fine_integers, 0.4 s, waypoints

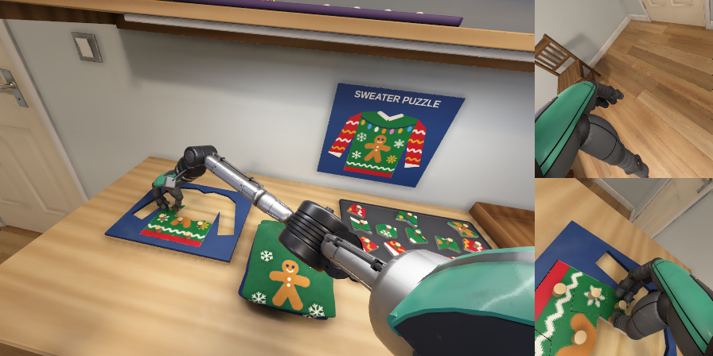R 702 -120 35, 4 3 -100, 77 63 5, 20, tips 15 28 124, 23 63 125, 6 64 125, -10 40 63, -21 40 57. L 300 520 166, 1 -1 -100, -91 -41 0, 96, tips 15 12 123, 21 -106 124, 4 -106 125, -13 -107 122, -28 -104 102. Base. Head -34 27. Camera 141 -51 495, 66 -50 -56, -55 -83 8
70192,-12007,3527,13358,28143,698,2042,1479,2804,12365,2341,6289,12538,616,6404,12524,-961,3972,6309,-2149,3992,5725,29980,52034,16631,26374,-16977,180,9600,1512,1200,12309,2108,-10568,12423,400,-10622,12529,-1251,-10688,12155,-2812,-10443,10218,0,0,0,-5951,4694

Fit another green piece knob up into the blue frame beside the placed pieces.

70076,-12196,5306,13358,28140,700,2764,1480,2305,12469,2344,6491,12546,614,6477,12528,-962,3973,6545,-2060,3922,5921,29990,52020,16639,26376,-16979,178,9600,1511,1200,12309,2107,-10568,12423,400,-10622,12529,-1250,-10688,12155,-2812,-10443,10218,1,-2,-1,-5947,4695
